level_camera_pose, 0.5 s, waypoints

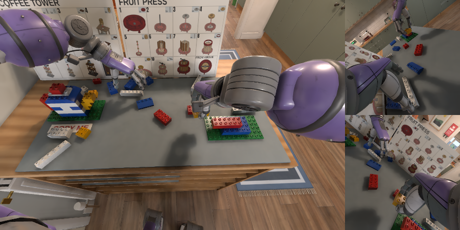R 84 339 257, -1 100 0, -20 0 98, 26, tips 15 26 124, 23 68 125, 6 68 125, -10 43 56. L -174 375 405, 1 100 0, -100 1 2, 94, tips 15 7 124, 24 -101 126, 7 -101 125, -10 -40 66. Base. Head 15 55. Camera 434, 0 82 57, 100 0 0
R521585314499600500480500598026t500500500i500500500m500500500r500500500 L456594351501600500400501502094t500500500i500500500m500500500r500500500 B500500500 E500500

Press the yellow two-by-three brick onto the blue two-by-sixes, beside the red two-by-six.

R556584311499600500494500600012t502517495i499491498m499492497r500499500 L456594351500600500400500502093t500499500i500501500
